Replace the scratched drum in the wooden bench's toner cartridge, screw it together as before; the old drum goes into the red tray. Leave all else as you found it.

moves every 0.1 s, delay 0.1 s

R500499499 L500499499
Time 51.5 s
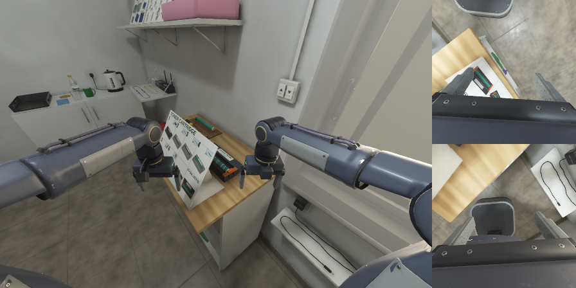C536 R541612340500600500600500502110e576539271 L456610335500600500400500499110e429539263

R500498499 L500498499
R500493499e500494500 L500493499e500493501
R500486499e500486500 L500486499e500486501
R500480499e500480500 L500480499e500480500
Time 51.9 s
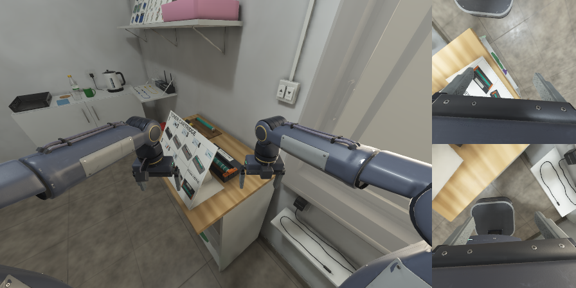C536 R541612340500600500600500502110e576539271 L456610335500600500400500499110e429539263

R500476499e500479500 L500476499e500479500
R500472499e500478500 L501472499e500478500
R500476499e500479500 L500476499e500479500
R500478499e500479500 L500478499e500479500
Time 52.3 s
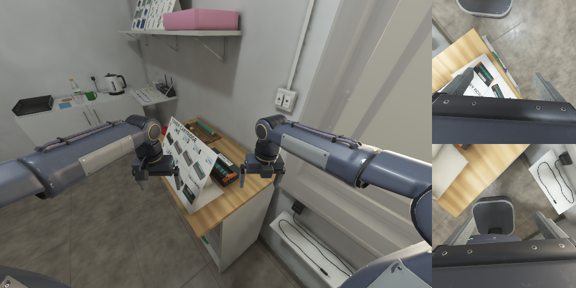C536 R541610340500600500600500502110e576540271 L456608335500600500400500499110e429540263

R500480499e500480501 L500480499e500480500
R500479499e500480500 L500479499e500480500
R501479499e500480500 L500479499e500480500
R500479499e500479500 L500479499e500479501
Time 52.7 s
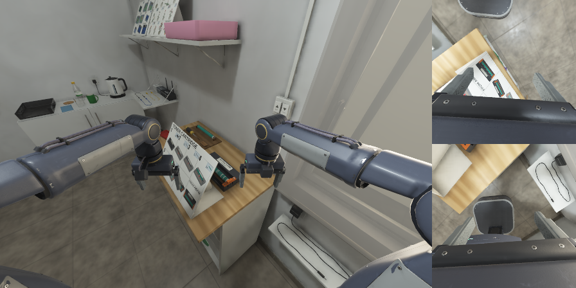C536 R541610340500600500600500502110e576539271 L456608335500600500400500499110e429539262

R500479499e500479501 L501479499e500478501
R500479499e500479501 L500479499e501479501
R501480499e500480500 L500480499e500480500
R500479499e499480500 L500479499e500480500
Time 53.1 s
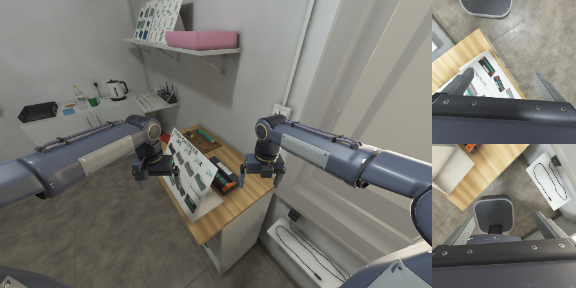C536 R541610340500600500600500502110e576539271 L456608335500600500400500499110e429539263

R500479499e500479500 L500479499e500479500
R500482499e500479501 L500482499e500479501
R500489499e500483502 L500489499e500483502
hold
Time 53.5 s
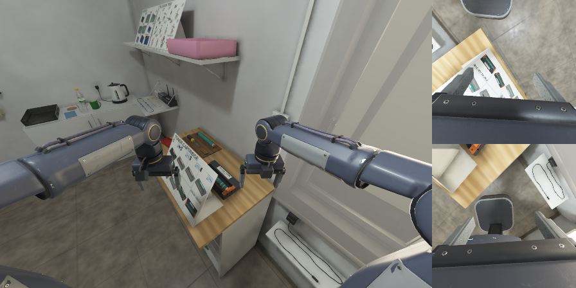C536 R541612340500600500600500502110e576539271 L456610335500600500400500499110e429539263

hold
hold
hold
hold
hold
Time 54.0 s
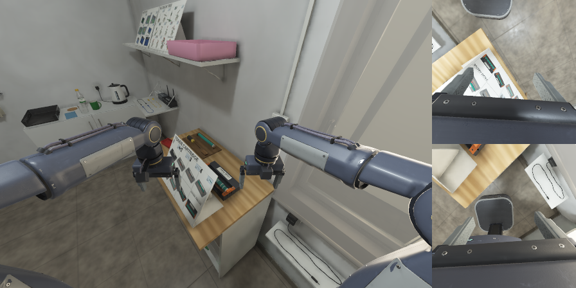C536 R541612340500600500600500502110e576539271 L456610335500600500400500499110e429539263

B501503497
B504509493
B507516487
B509521483
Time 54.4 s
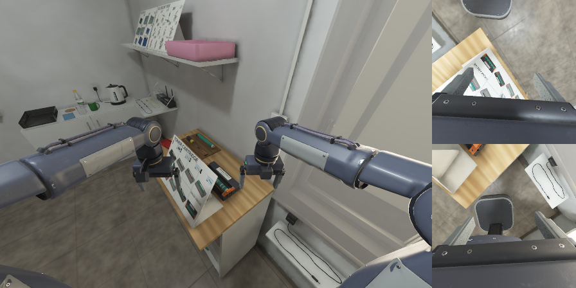C536 R541612340500600500600500502110e575539272 L456610335500600500400500499110e428539263

B512526478
B514532474
L500499499 B517538468
B519542465
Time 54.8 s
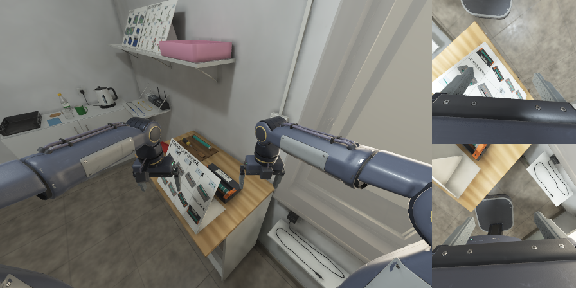C536 R541612340500600500600500502110e576539272 L456610335500600500400500499110e429539263

B522547461
B524550458
B526553454
R500499499 B527557451
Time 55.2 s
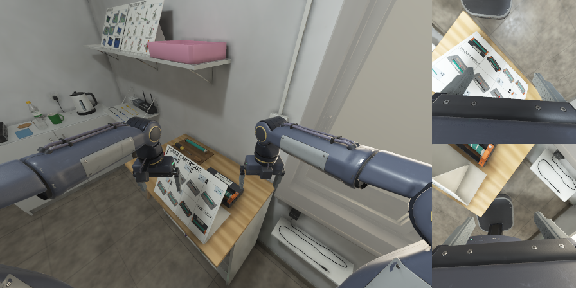C536 R541612340500600500600500502110e576539272 L456610335500600500400500499110e429539263

B528560449
B530564447
B531565446
B532565445
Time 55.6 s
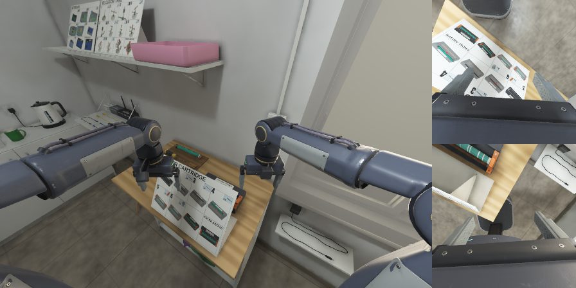C536 R541612340500600500600500502110e576539271 L457610335500600500400500499110e429539263

B532565444
B532566444
B532566444
B532567444
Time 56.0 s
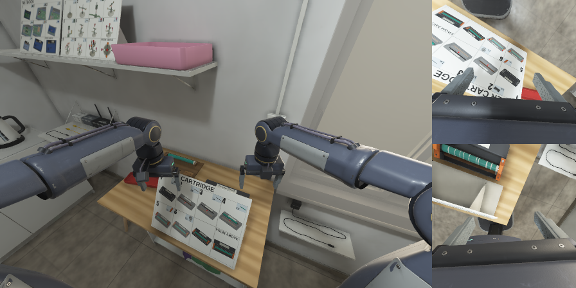C536 R541612340500600500600500502110e576539272 L456610335500600500400500499110e429539263

B531565445
B530562447
B528558451
B527556453
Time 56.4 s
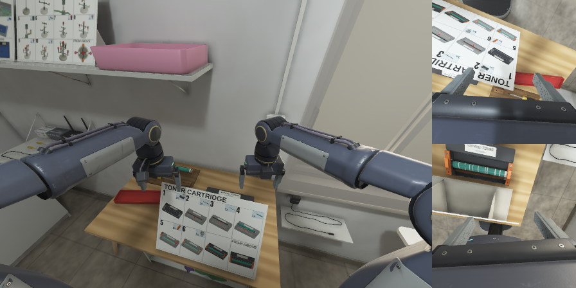C536 R541612340500600500600500502110e576539271 L457610335500600500400500499110e429539263

B525554454
B523549459
B521545463
B518540466
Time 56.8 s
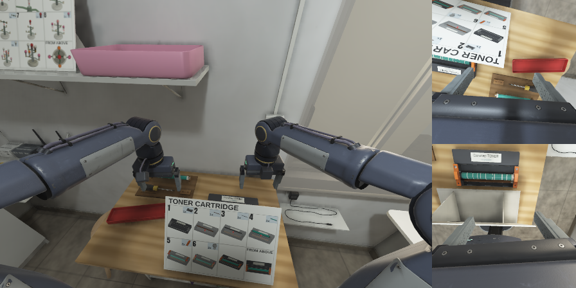C536 R541612340500600500600500502110e576539271 L457610335500600500400500499110e429539263

B516535470
B513530475
B511524480
B508519484
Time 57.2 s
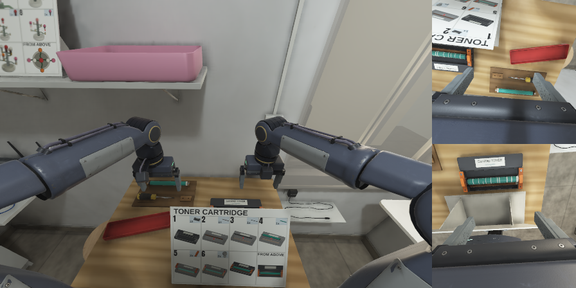C536 R541612340500600500600500502110e576539271 L457610335500600500400500499110e429539263

B506513489
B503507494
hold
hold
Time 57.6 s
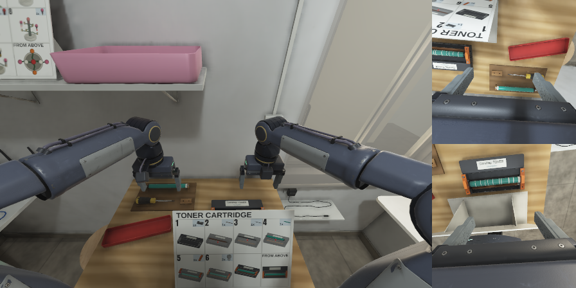C536 R541612340500600500600500502110e576539271 L457610335500600500400500499110e429539263

R494501502500500503460 L497505503500495500460
R483503507500500508460 L491514509500489500460
R470507514500500513460 L483525516500481500460
R461508518500500518500 L478532521500475500500
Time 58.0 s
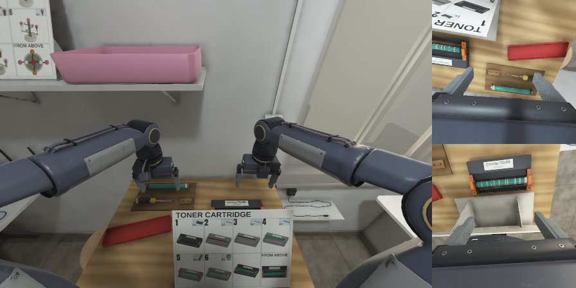C536 R534613343489599500599511501102e575540275 L453616339500600499401500483100e429539267

R452509522500500522460 L474538525500470500460
R449509524501500524465 L474540526501469500462
R448510524501500525500 L473541527501468501500
R448508523500500524500 L473541527501467501500
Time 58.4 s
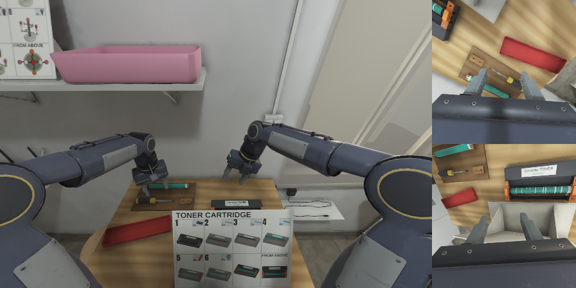C536 R513618353457590499590543501052e573544286 L441633350500600499419500441048e431543279

R451507522500500523500 L472542528501467500500
R457506520501500521500 L472541527501468500500
R468504515501501517500 L473540527501468500500
R478503510500501512500 L473541527501467501500
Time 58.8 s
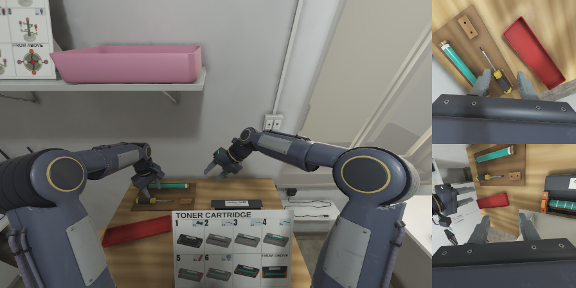C536 R494621361433574499574567501052e573551299 L429652362500600499457499410048e432552296

R490500504 L475538526501469501500
R497499500 L476536524501472500500
L482527518501479500500
L488518511501485500500
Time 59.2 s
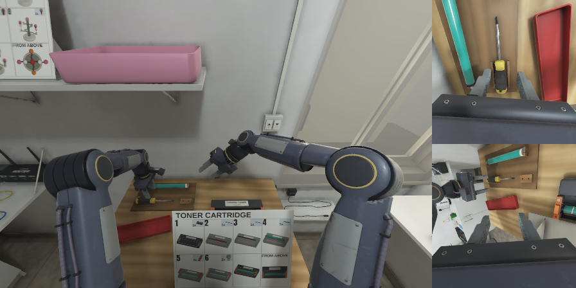C536 R492621362429571499571571501052e573553300 L419667372500600499496499400048e432564309

L495507505
L499501501
L501499500500500500500
hold
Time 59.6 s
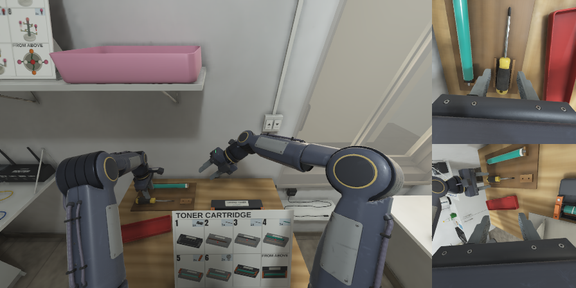C536 R492621362429571499571571501052e573553300 L418669374500600500502500400048e431566311

hold
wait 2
L501498499
R501499498 L501497498
hold
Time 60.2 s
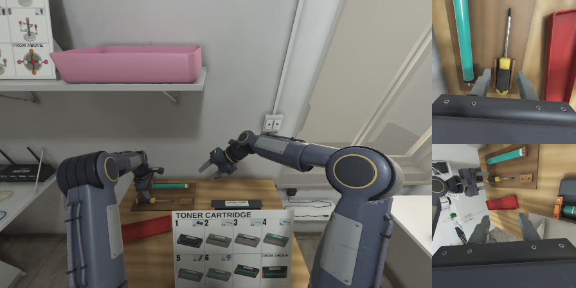C536 R492621362429571499571571501052e573553300 L418669374500600500502500400048e431565310

hold
R500499499
hold
L500503499
L500508499
L500515499
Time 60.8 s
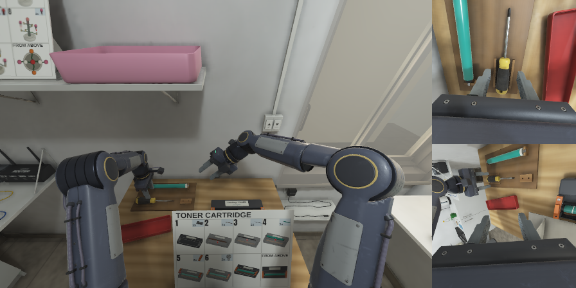C536 R492621362429571499571571501052e573553300 L418670374500600500502500400048e431566311

L500521499
L500525498
L499525498501500501500
L499522499
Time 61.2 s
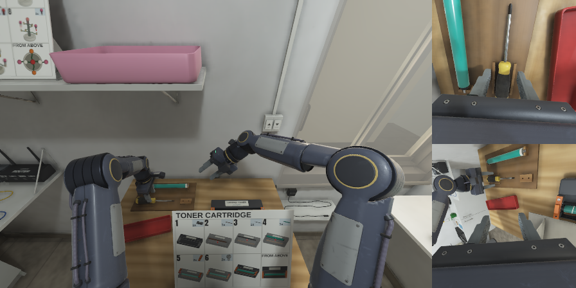C536 R492621362429571499571571501052e573553300 L418679373500600499502499400048e431571315

L500518499
L500511499
L500504499
hold
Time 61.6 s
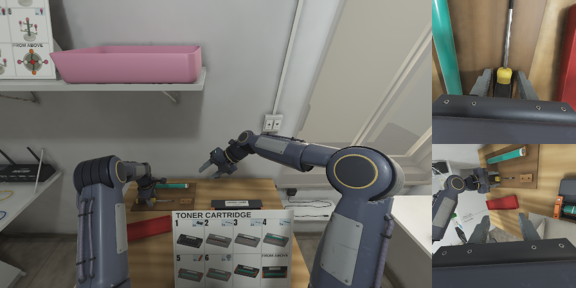C536 R492621362429571499571571501052e573553300 L417686373499600500502500400048e431574317

L501499499500500500470
hold
hold
L500499499
